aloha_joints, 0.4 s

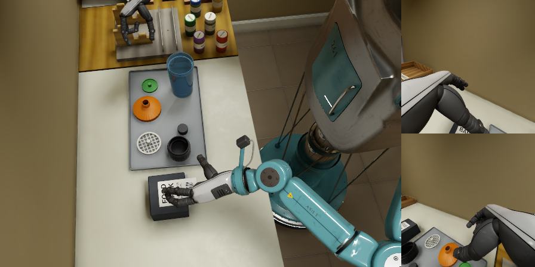R joints 60 34 -33 50 92 -64 -3, 632 -260 232, -11 68 -72, 99 16 0, 36, tips 15 12 125, 15 82 126, 6 44 75. L joints 57 61 -66 120 17 -53 133, 556 212 276, 51 -64 -58, -78 -63 0, 96, tips 15 12 123, 21 -106 124, 4 -106 125. Torso joints 395. Base. Camera 563 512 1119, -7 -43 -90, -99 15 0
[1.003, 1.057, -1.159, 2.088, 0.292, -0.928, 2.323, 1.00, 0.015, 0.012, 0.123, 0.021, -0.106, 0.124, 0.004, -0.106, 0.125, 1.054, 0.595, -0.583, 0.872, 1.605, -1.124, -0.049, 0.37, 0.015, 0.012, 0.125, 0.015, 0.082, 0.126, 0.006, 0.044, 0.075, 0.395, 0.000, 0.000, 0.000]

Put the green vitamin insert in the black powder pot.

[0.911, 1.050, -1.024, 2.127, 0.299, -0.962, 2.262, 1.00, 0.015, 0.012, 0.123, 0.021, -0.106, 0.124, 0.004, -0.106, 0.125, 1.024, 0.606, -0.513, 0.957, 1.552, -1.146, -0.002, 0.37, 0.015, 0.012, 0.125, 0.015, 0.082, 0.126, 0.006, 0.044, 0.075, 0.355, 0.000, 0.000, 0.000]
